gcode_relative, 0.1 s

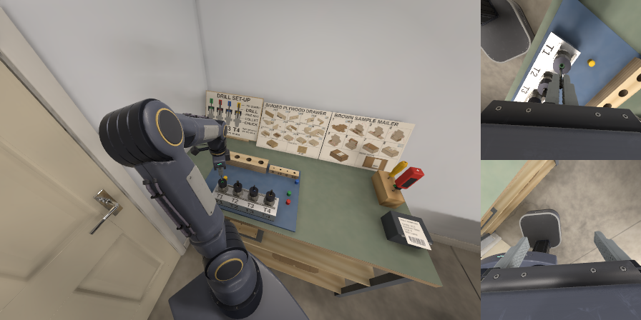R 390 -278 1197, 0 0 -100, 0 -100 0, 110. L 228 495 1056, 0 0 -100, 45 89 0, 5. Base. Head 54 45. Camera 19 66 1597, 42 57 -71, 80 -59 0

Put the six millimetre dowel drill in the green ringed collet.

T1 G91 G1 X0.7 Y-0.2 Z-0.3
T2 G91 G1 X0.6 Y-0.1 Z-2.2 A0.0 B0.0 C0.0 S0.0
